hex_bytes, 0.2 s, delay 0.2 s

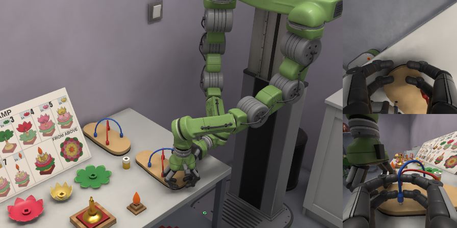R 49 1067 1401, -71 -1 -70, -70 1 71, 1, tips 19 -9 130, 18 7 130, -18 12 129, -18 -11 129. L 67 1118 1314, -1 100 0, -98 -1 -18, 23, tips 18 20 130, 18 -20 130, -18 -19 130, -18 20 130. Base. Camera 1133, 2 52 85, 100 -3 0

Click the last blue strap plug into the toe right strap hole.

7D78017F4800800800FFF800800800800800800800800800800800800800800800800800800D07800800800800800800800800800800800800800800800
